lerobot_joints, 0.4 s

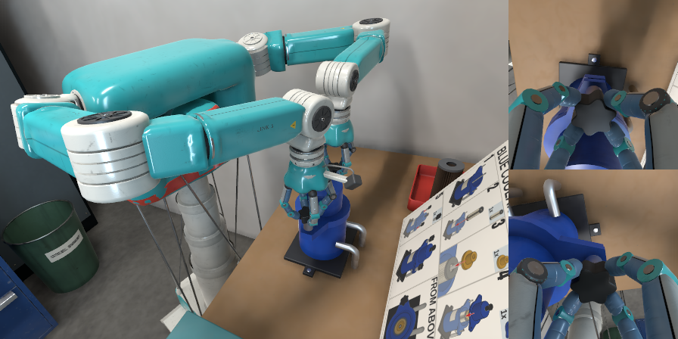R joints 97 22 -82 85 98 -82 -150, 426 20 184, 0 0 -100, -61 -79 0, 31, tips 0 -22 122, 23 0 123, 0 22 122, -22 0 122. L joints 80 59 -71 122 -88 87 147, 376 188 184, -1 0 -100, 38 92 0, 29, tips 0 22 122, 24 0 122, 0 -21 122, -23 0 122. Torso joints 426. Base. Camera 713 -342 596, -64 54 -54, 69 71 -12
{"right_j1.pos": 97.3, "right_j2.pos": 21.7, "right_j3.pos": -82.1, "right_j4.pos": 85.4, "right_j5.pos": 97.6, "right_j6.pos": -81.7, "right_j7.pos": -150.5, "right_grip.pos": 24, "right_thumb_x.pos": 0.0, "right_thumb_y.pos": -21.9, "right_thumb_z.pos": 122.5, "right_index_x.pos": 23.1, "right_index_y.pos": 0.0, "right_index_z.pos": 122.8, "right_middle_x.pos": 0.0, "right_middle_y.pos": 22.1, "right_middle_z.pos": 122.1, "right_ring_x.pos": -22.4, "right_ring_y.pos": 0.0, "right_ring_z.pos": 122.4, "left_j1.pos": 79.9, "left_j2.pos": 58.7, "left_j3.pos": -71.3, "left_j4.pos": 122.3, "left_j5.pos": -88.3, "left_j6.pos": 87.0, "left_j7.pos": 147.4, "left_grip.pos": 23, "left_thumb_x.pos": 0.0, "left_thumb_y.pos": 21.8, "left_thumb_z.pos": 122.2, "left_index_x.pos": 23.6, "left_index_y.pos": 0.0, "left_index_z.pos": 122.3, "left_middle_x.pos": 0.0, "left_middle_y.pos": -20.9, "left_middle_z.pos": 121.9, "left_ring_x.pos": -23.3, "left_ring_y.pos": 0.0, "left_ring_z.pos": 122.1, "t1.pos": 425.6, "forward.pos": 0.0, "left.pos": 0.0, "turn_left.pos": 0.0}

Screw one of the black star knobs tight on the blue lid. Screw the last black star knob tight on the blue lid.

{"right_j1.pos": 98.9, "right_j2.pos": 22.2, "right_j3.pos": -84.0, "right_j4.pos": 85.7, "right_j5.pos": 99.4, "right_j6.pos": -79.9, "right_j7.pos": -118.9, "right_grip.pos": 12, "right_thumb_x.pos": 0.0, "right_thumb_y.pos": -4.1, "right_thumb_z.pos": 113.6, "right_index_x.pos": -3.8, "right_index_y.pos": 0.0, "right_index_z.pos": 107.9, "right_middle_x.pos": 0.0, "right_middle_y.pos": -2.9, "right_middle_z.pos": 108.7, "right_ring_x.pos": 2.5, "right_ring_y.pos": 0.0, "right_ring_z.pos": 108.5, "left_j1.pos": 80.1, "left_j2.pos": 58.7, "left_j3.pos": -71.3, "left_j4.pos": 122.2, "left_j5.pos": -88.4, "left_j6.pos": 87.1, "left_j7.pos": 97.3, "left_grip.pos": 12, "left_thumb_x.pos": 0.0, "left_thumb_y.pos": 0.8, "left_thumb_z.pos": 110.1, "left_index_x.pos": -8.4, "left_index_y.pos": 0.0, "left_index_z.pos": 102.1, "left_middle_x.pos": 0.0, "left_middle_y.pos": 8.7, "left_middle_z.pos": 103.2, "left_ring_x.pos": 8.5, "left_ring_y.pos": 0.0, "left_ring_z.pos": 102.3, "t1.pos": 425.0, "forward.pos": 0.0, "left.pos": 0.0, "turn_left.pos": 0.0}
